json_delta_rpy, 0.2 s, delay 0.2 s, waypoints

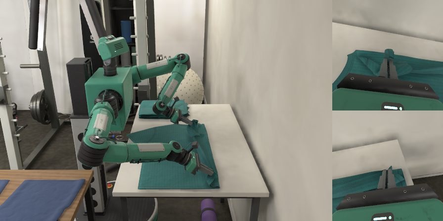R 574 -453 857, 84 0 -54, 1 -100 0, 4. L 504 4 891, 87 1 -49, 0 -100 -1, 4. Base. Camera 422 -1610 1657, -4 92 -39, 100 3 -2

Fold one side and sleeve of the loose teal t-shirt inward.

{"right": {"position": {"x": 16.0, "y": 0.8, "z": 13.0}, "rotation": {"roll": -0.2, "pitch": -1.2, "yaw": -0.5}, "grip": 0.00}, "left": {"position": {"x": 36.6, "y": 0.6, "z": 31.3}, "rotation": {"roll": 0.2, "pitch": 0.7, "yaw": -0.3}, "grip": 0.00}}
